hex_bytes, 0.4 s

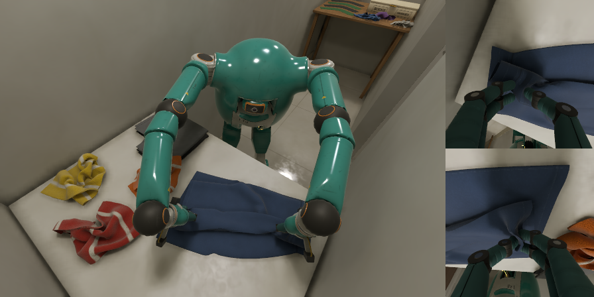R -110 635 270, 14 89 43, -95 1 30, 0, tips 0 -9 145, 12 5 145, -12 3 145. L 227 631 214, 8 97 22, -100 7 6, 13, tips 0 15 144, 12 -15 146, -12 -15 146. Base. Camera 1490, 2 76 65, 100 -2 0

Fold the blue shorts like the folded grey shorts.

800800800800800800FFF8008008008008008008008008008DB8527897A690B825E028008138098007F18028007EE810800800800
